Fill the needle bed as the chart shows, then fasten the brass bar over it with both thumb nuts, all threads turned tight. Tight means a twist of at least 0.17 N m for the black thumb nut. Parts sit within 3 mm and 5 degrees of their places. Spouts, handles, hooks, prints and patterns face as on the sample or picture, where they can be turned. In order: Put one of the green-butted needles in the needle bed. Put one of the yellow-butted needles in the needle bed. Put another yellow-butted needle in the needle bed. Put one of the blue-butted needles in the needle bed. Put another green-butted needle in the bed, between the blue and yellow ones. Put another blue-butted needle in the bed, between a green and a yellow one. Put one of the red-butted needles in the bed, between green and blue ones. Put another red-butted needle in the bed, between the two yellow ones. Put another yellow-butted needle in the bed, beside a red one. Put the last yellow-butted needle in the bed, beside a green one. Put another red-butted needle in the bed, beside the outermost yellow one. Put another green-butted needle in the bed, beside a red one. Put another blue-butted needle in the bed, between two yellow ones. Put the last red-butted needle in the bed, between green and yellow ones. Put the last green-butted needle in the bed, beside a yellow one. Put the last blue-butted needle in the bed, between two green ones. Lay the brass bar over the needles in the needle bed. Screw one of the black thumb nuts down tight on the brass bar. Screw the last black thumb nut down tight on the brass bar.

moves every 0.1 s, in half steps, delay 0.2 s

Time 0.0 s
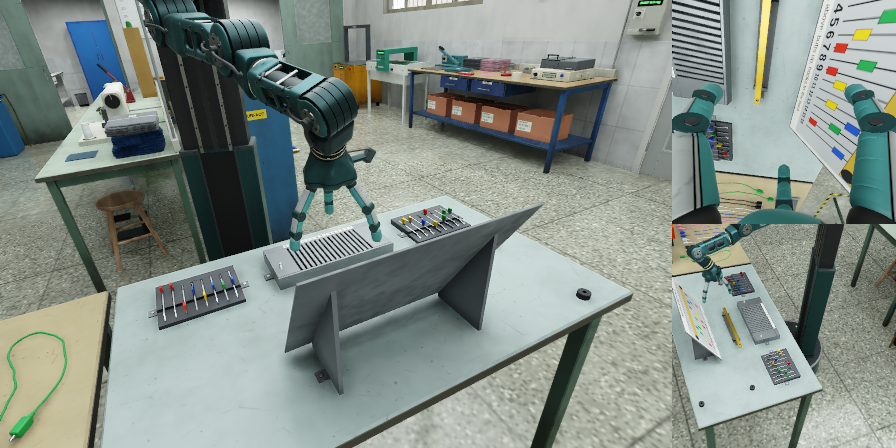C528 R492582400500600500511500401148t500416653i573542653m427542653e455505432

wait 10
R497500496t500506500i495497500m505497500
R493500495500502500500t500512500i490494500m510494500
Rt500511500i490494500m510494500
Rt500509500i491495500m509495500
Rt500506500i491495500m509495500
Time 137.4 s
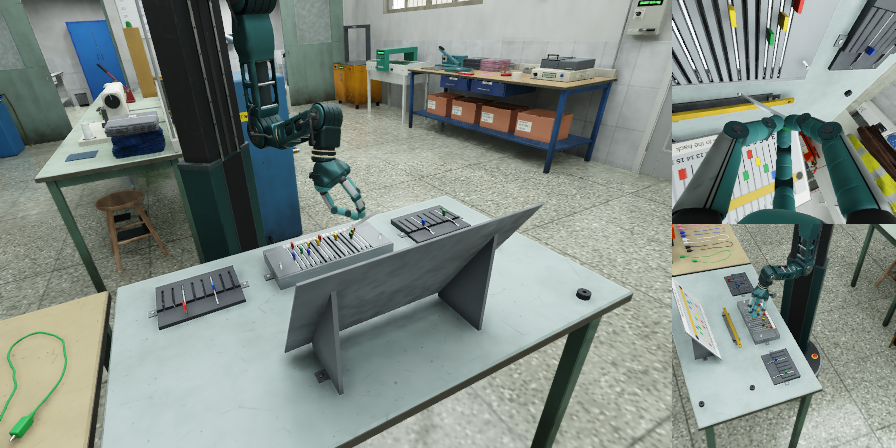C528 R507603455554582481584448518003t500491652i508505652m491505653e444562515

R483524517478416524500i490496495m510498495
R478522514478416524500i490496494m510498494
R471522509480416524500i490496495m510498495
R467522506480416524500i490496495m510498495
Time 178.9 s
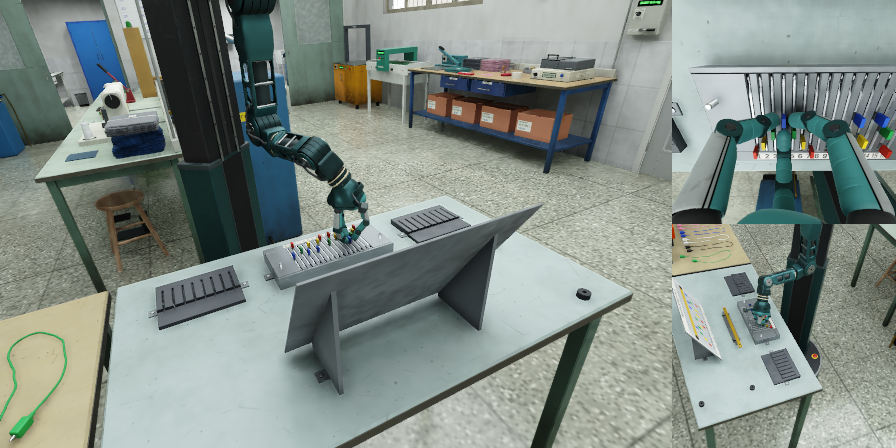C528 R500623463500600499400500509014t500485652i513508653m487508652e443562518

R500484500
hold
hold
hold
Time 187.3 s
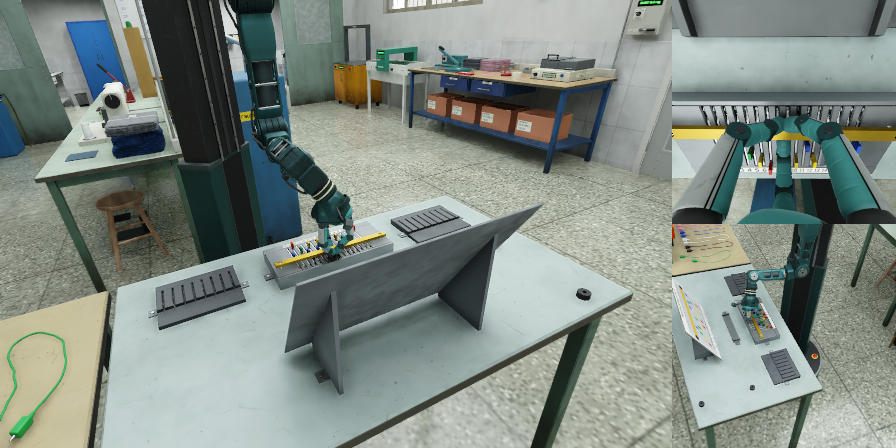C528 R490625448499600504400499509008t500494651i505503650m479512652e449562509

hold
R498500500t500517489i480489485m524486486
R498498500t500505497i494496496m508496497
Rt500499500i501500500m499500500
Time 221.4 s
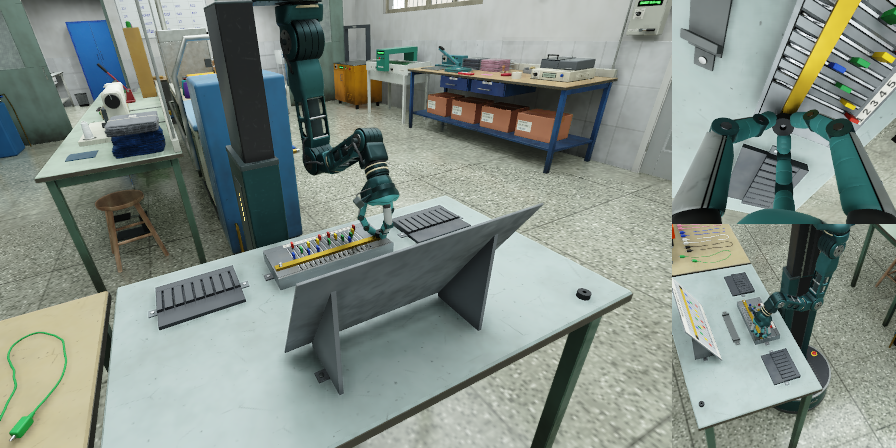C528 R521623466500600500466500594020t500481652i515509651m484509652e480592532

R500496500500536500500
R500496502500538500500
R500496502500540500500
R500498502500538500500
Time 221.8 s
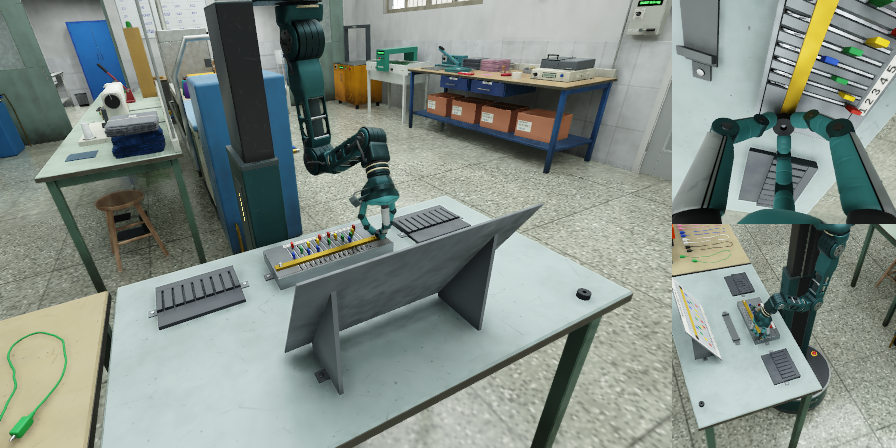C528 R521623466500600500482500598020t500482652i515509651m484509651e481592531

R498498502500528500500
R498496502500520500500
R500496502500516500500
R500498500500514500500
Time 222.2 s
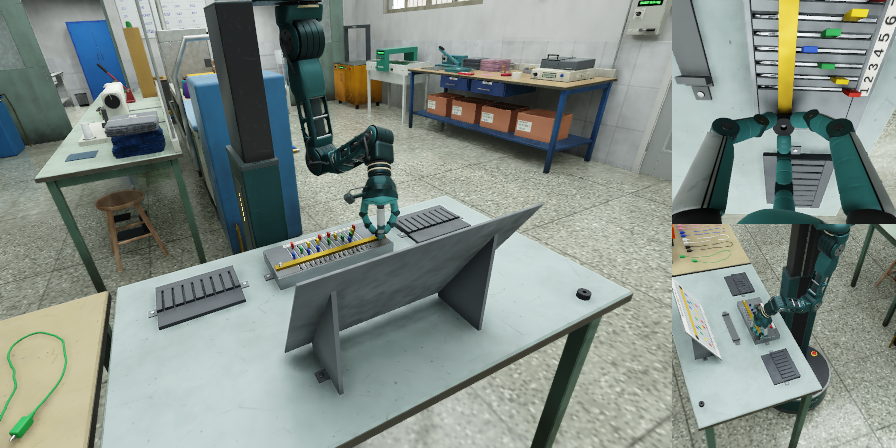C528 R521623466500600500507500600020t500482652i515509651m484509651e483591530

R498498502500514500500
R498496502500514500500
R500498502500514502500
R500498502500514500500
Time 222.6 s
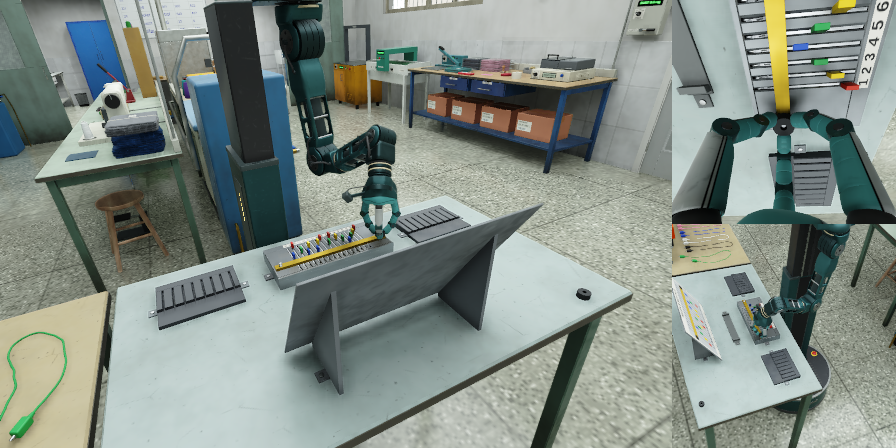C528 R521623466500600499517501599020t500482652i515509651m484509651e484591529

R498496502500514500500
R498498502502514500500
R500498500502514500500
R500498502500516500500
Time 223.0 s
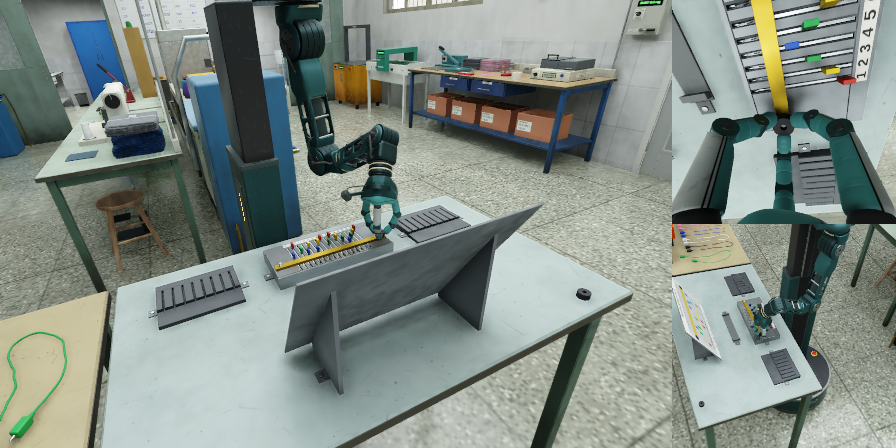C528 R521623466500600499526501597020t500482652i515509651m484509651e485591529

R498496502500526500500t500524486m528483479
R498496502500534500500
R500498502500538500500
R500496502500538502500
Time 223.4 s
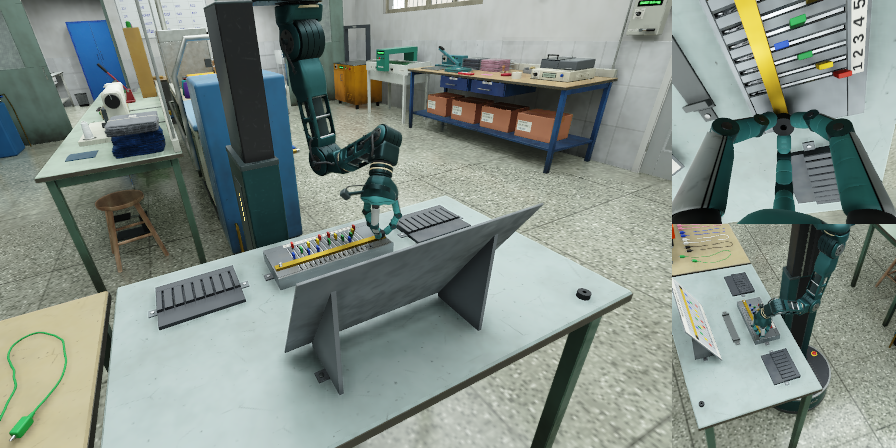C528 R521623466500600500537500593020t500482652i515509651m484509651e486591527

R498496502500530500500
R498498500500520500500
R498498500500516500500
R498496502500516500500
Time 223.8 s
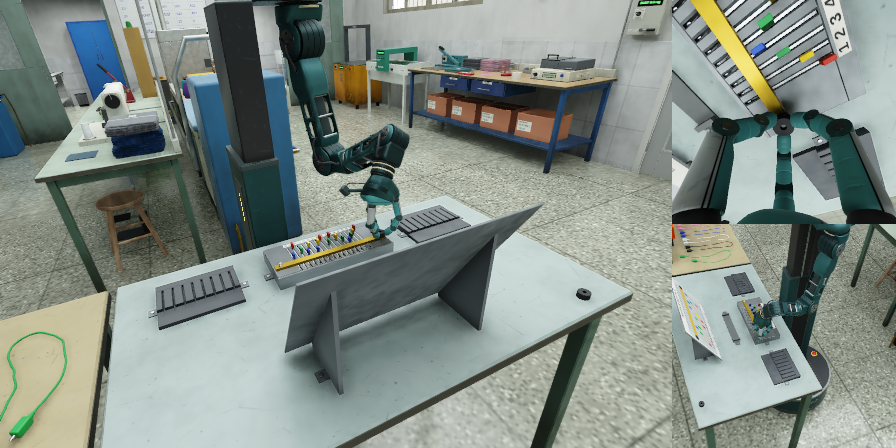C528 R521623466500600500559500581020t500482652i515509651m484509651e489590525

R498496502500514500500
R500498500500514500500
hold
R498498502500496500500
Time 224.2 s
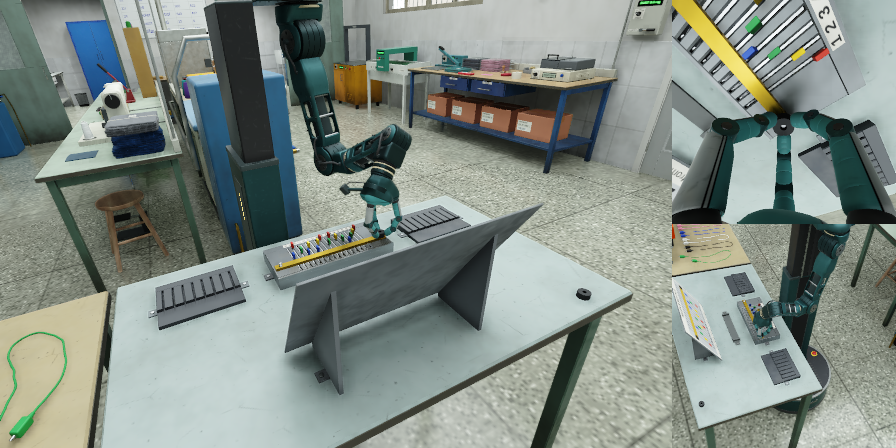C528 R521623466500600499566500575020t500482652i515509651m484509651e490589524

Rt500524487i472483479m528482479
hold
hold
hold
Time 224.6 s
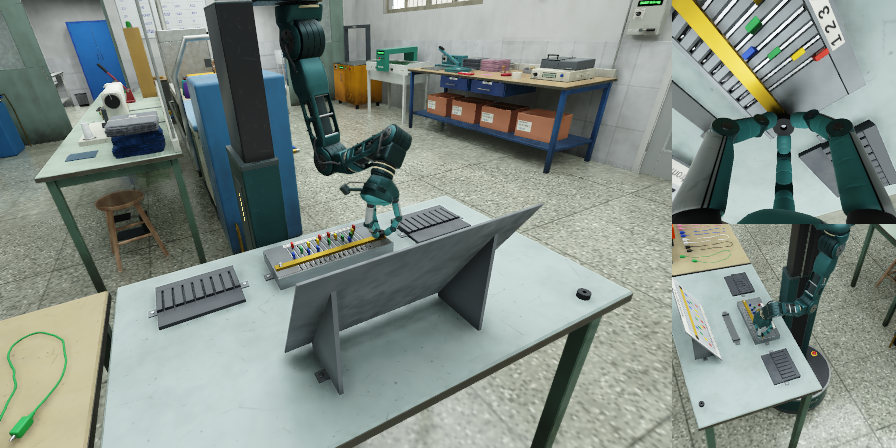C528 R521623466500600499566500576020t500482652i515509651m484509651e490589524

R498498502500504500500
R498498502500506500500m528482479
Rm528482479
R498498502500504500500m528482479
Rm528482479
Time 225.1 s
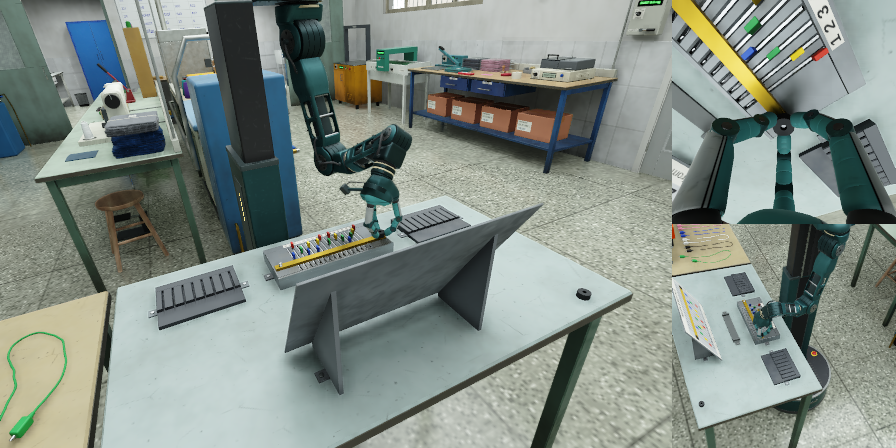C528 R521623466500600499567500575020t500482652i515509651m484509651e490589524

Rm528482479
Rm528482479
Rm528482479
Rt500519491i478487486m522486485
Rt500506497i492495496m508495496
Rt500499500i501500500m499500500
Rt500499500
R500500500t500499500i502501500m499500500
Rt500499500i502501500m499500500
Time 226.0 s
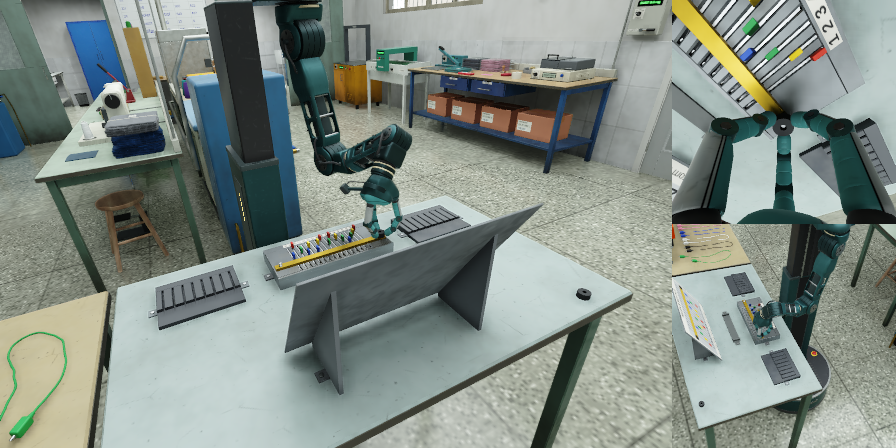C528 R521623466500600499567501574023t500480652i516509652m482510652e490589524

Rt500497499i504502499m498501499
Rt500496499i503502500m497501499
Rt500498499i502501500
Ri501501501m499501501
Rt500499501i501501501m499501501
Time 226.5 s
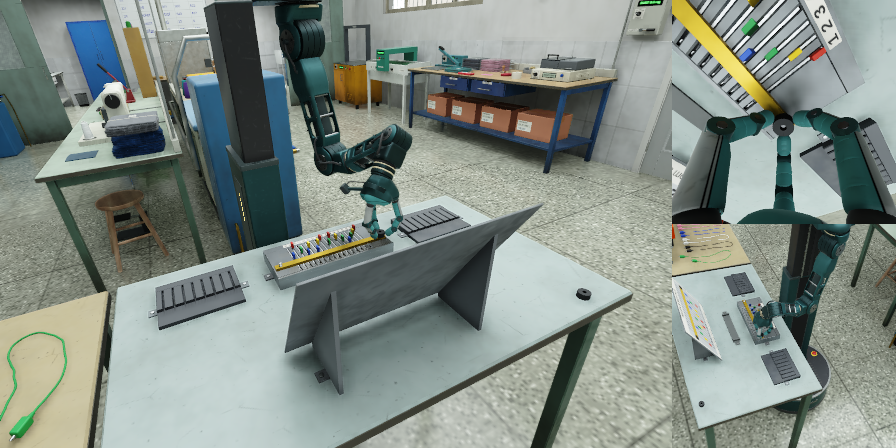C528 R521623466500600499568500573029t500477652i519511651m480511651e490589524

Ri502501501
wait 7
R502496500500492500500t500495500i505503500m495503500
R502490500502482500500t500494500m494503500
R500484500502474500500i505503500
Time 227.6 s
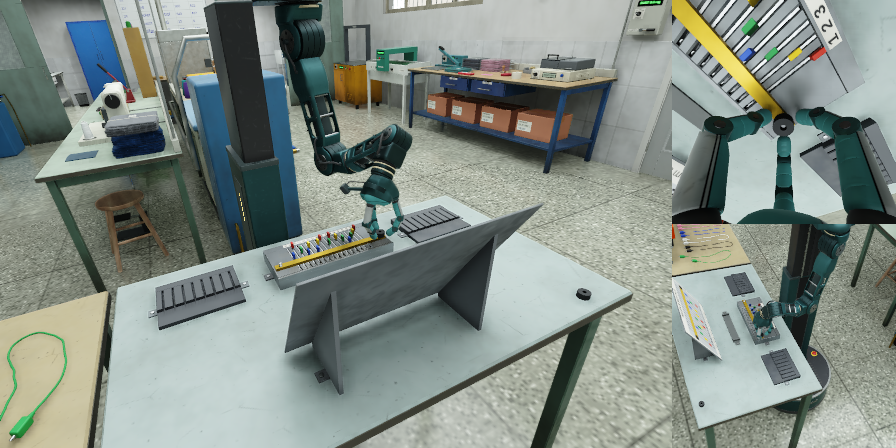C528 R521623466500600499567500574034t500475653i522513652m479512652e490589524

R498478500500472500500
R498474500500472500500
R500474500500476500500
R500482500500484500500
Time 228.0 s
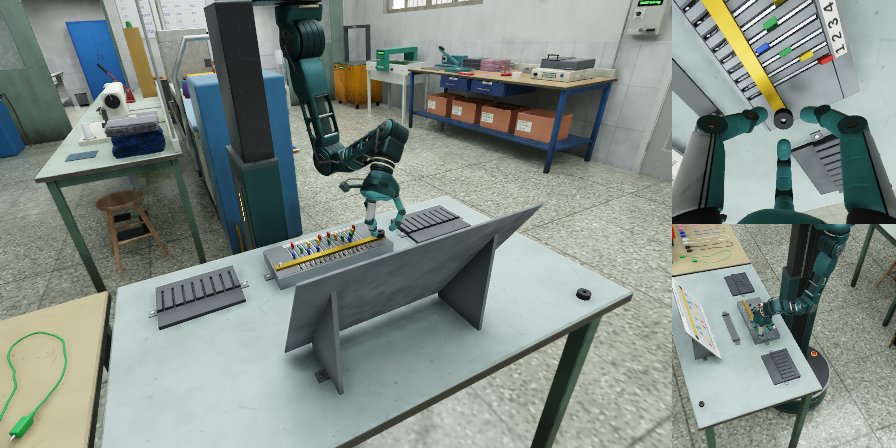C528 R521619466500600500553500585046t500469653i527516653m473515652e490590524

R500488500500488500500
R500486500500484500500
R500482500500480500500
R500486502500482500500
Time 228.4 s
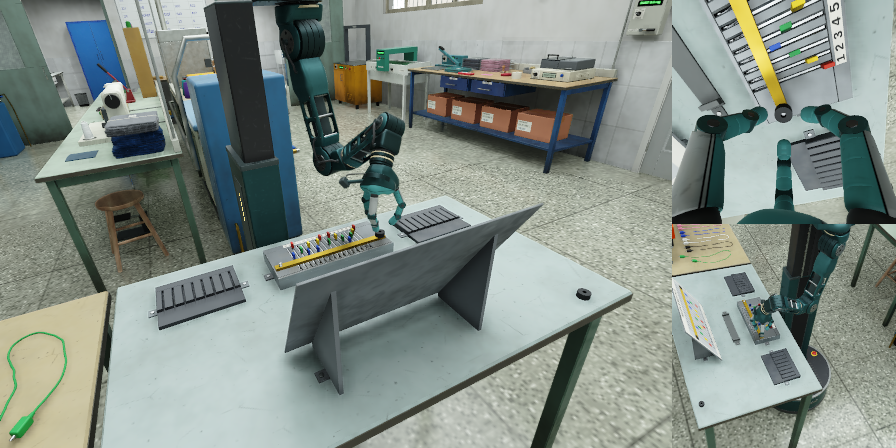C528 R521615466500600500541500591046t500469653i527516653m473516652e489590524

R500492500500488500500
R500496500
hold
hold
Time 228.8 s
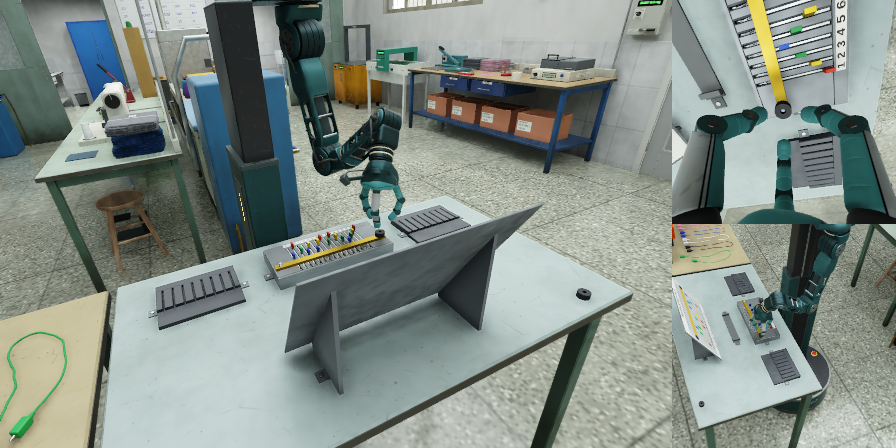C528 R521613466500600500531500595047t500469653i527516653m473516652e489590524

hold
B500500498
B502500493
B504500485
B506500476
B508500468
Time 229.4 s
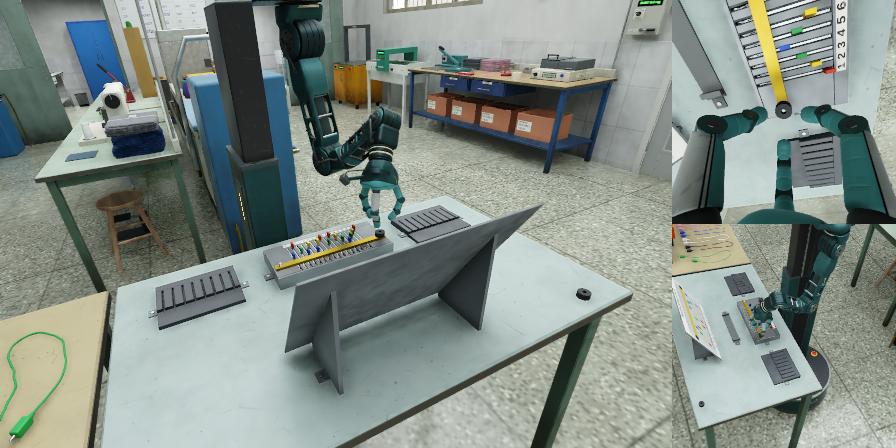C528 R521612466500600500532500595047t500469653i527516653m473516652e489590524

R500500500 B510500461
B512500454
B514499447
B516499440
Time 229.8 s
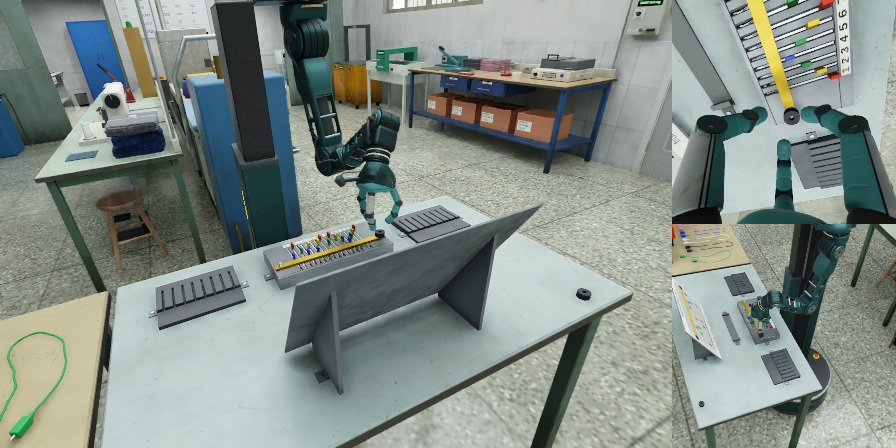C528 R518612462500600500540500592047t500469653i527516653m473516652e491590522

R500500500 B517499436
B518499431
B519499426
B520498422
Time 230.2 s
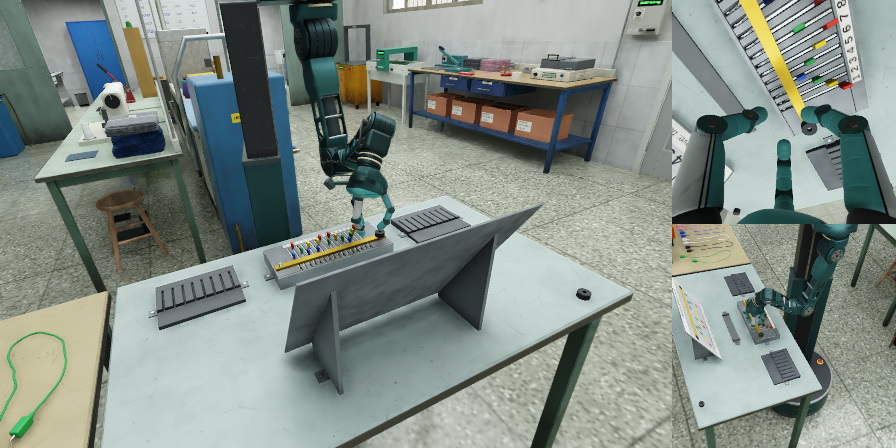C528 R512612454500600500555500584047t500469653i527516653m473516652e495590519

B521498419
B522498416
R500500498 B523498416
B523498415
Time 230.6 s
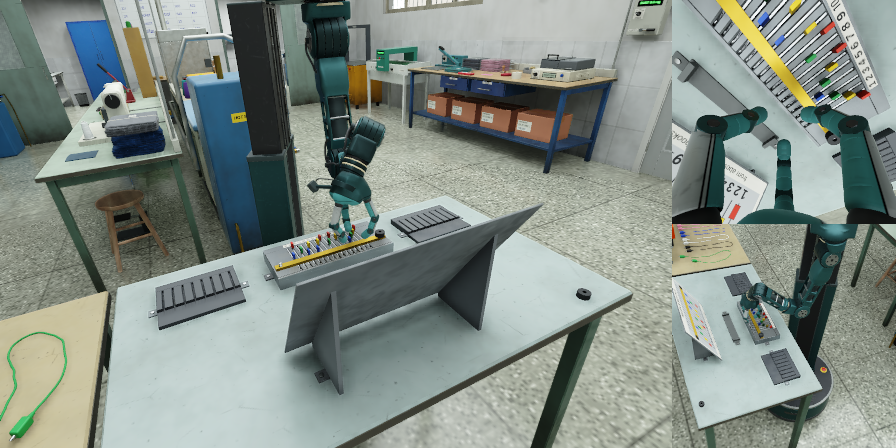C528 R500612447500600500572500569047t500469653i527516653m473516652e499590513

B522498415
B522498415
B522498417
B521498419
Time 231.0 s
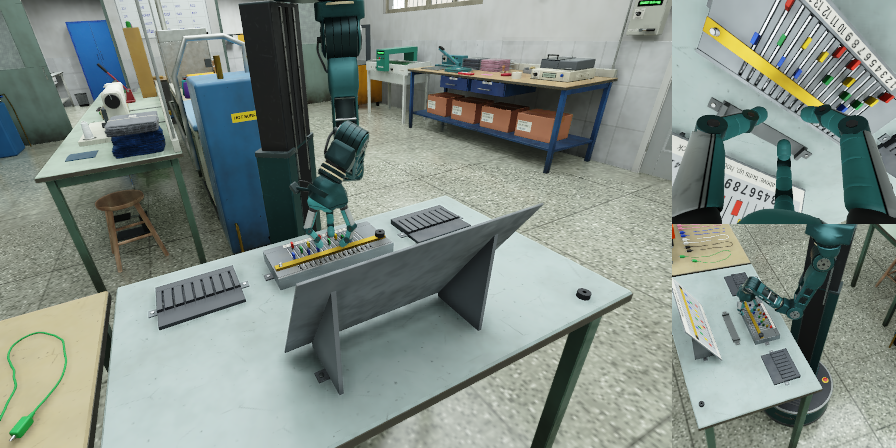C528 R487612441500600500587500549047t500469653i527516653m473516652e503590506

B520498422
B519498427
B518498431
B517499436
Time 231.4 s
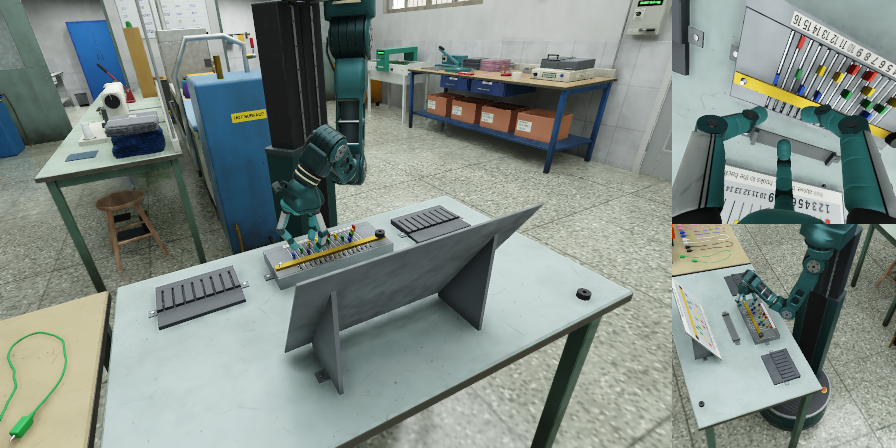C528 R473612439500600500596500527047t500469653i527516653m473516652e503590498

B516499442
B514499448
R502500500 B512499453
B510499461
